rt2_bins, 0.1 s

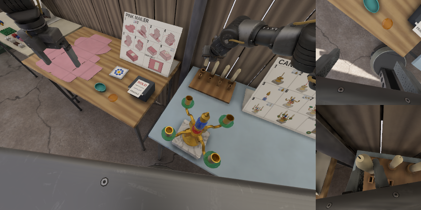R 791 -207 164, 64 -3 -76, -4 -100 1, 20. L 475 422 313, 0 0 -100, 0 -100 0, 110. Base. Camera 120 10 634, 54 7 -84, 12 -99 0

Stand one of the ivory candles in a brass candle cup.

0 108 133 134 128 128 153 255 128 128 128 128 128 128 0 128 128 128
